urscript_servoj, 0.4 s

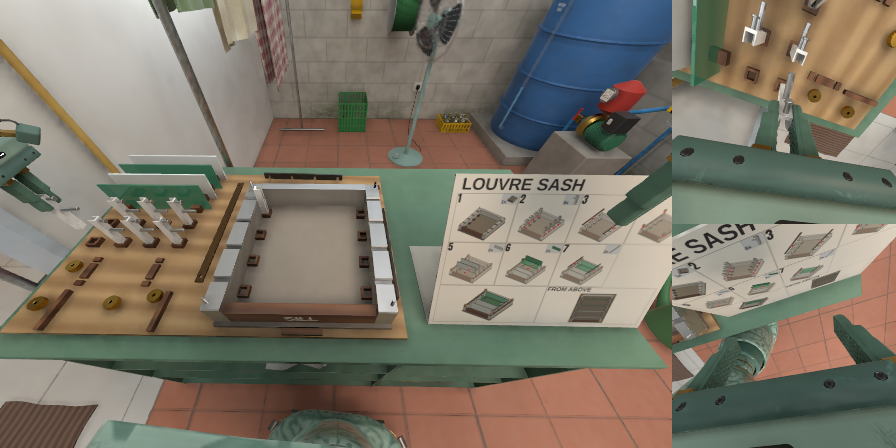R joints 158 73 -118 117 164 -134 94, 401 -363 1058, -1 -1 -100, -1 -100 1, 110. L joints 118 78 -101 66 129 -114 -52, 472 631 921, 1 0 -100, -98 -21 -1, 14. Torso joints 216. Base. Head 5 50. Camera 198 7 1244, 64 6 -77, 9 -100 0
servoj([2.7600, 1.2706, -2.0571, 2.0399, 2.8641, -2.3362, 1.6320]) # right
rq_move(0) # right
servoj([2.0544, 1.3664, -1.7572, 1.1567, 2.2546, -1.9953, -0.9133]) # left
rq_move(223) # left
set_torso([0.216])
set_base([0.000, 0.000, 0.0000])
set_head([0.0943, 0.8709])

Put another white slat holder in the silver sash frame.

servoj([2.7480, 1.2732, -2.0558, 2.0423, 2.8510, -2.3266, 1.6247]) # right
servoj([2.2131, 1.3478, -1.8216, 1.3609, 2.3826, -2.1487, -0.1133]) # left
rq_move(255) # left
set_torso([0.219])
set_base([0.000, 0.000, 0.0003])
